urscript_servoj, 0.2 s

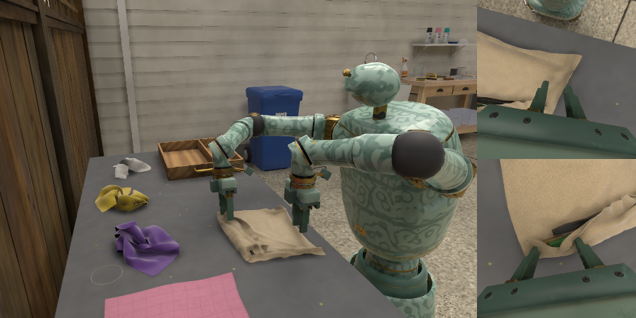R joints 110 31 -95 85 127 -91 79, 604 -116 32, 0 23 -97, 0 97 23, 68. L joints 135 29 -111 117 134 -88 106, 460 99 82, 0 0 -100, 1 100 0, 30. Torso joints 166. Base. Camera 886 816 563, -31 -89 -33, -94 33 0
servoj([1.9145, 0.5424, -1.6513, 1.4814, 2.2151, -1.5815, 1.3845]) # right
rq_move(98) # right
servoj([2.3484, 0.5081, -1.9403, 2.0377, 2.3411, -1.5278, 1.8442]) # left
rq_move(185) # left
set_torso([0.166])
set_base([0.000, 0.000, 0.0000])

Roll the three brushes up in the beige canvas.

servoj([1.9164, 0.5536, -1.6538, 1.5087, 2.2113, -1.5769, 1.3979]) # right
set_base([0.000, 0.000, -0.0001])
